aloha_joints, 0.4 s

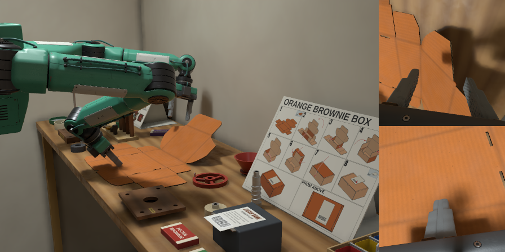R joints 82 9 -121 122 -148 88 -53, 435 9 18, 60 1 -80, 0 -100 -1, 0. L joints 85 14 -95 39 -68 93 -67, 740 144 120, -31 -25 -92, 95 -5 -30, 66. Torso joints 721. Base. Camera -28 -1439 521, 44 86 -24, 89 -46 -3
[1.478, 0.251, -1.656, 0.679, -1.183, 1.617, -1.171, 0.60, 1.423, 0.158, -2.114, 2.122, -2.575, 1.543, -0.922, 0.00, 0.721, 0.000, 0.000, 0.000]

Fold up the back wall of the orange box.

[1.426, 0.311, -1.664, 0.782, -1.204, 1.519, -1.098, 0.44, 1.413, 0.161, -2.122, 2.099, -2.581, 1.518, -0.929, 0.00, 0.720, 0.000, 0.000, 0.000]
